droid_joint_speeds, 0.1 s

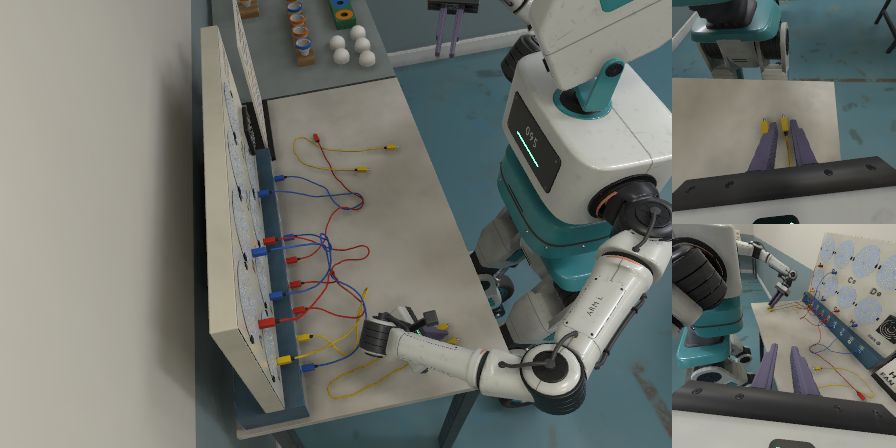R joints 117 134 -82 111 -34 107 -62, 182 -409 307, 37 79 -50, 91 -42 0, 24. L joints 82 42 -104 80 -62 96 -131, 359 233 30, -63 -15 -76, -22 97 0, 24. Torso joints 343. Base. Camera 597 626 1087, -5 -59 -81, -98 18 -8

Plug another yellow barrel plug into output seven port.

[0.00, 0.00, 0.00, 0.00, 0.00, 0.00, 0.00, 0.81, -0.08, 0.04, -0.02, 0.12, -0.05, -0.11, 0.04, 0.81, 0.000, 0.000, 0.000, 0.00]
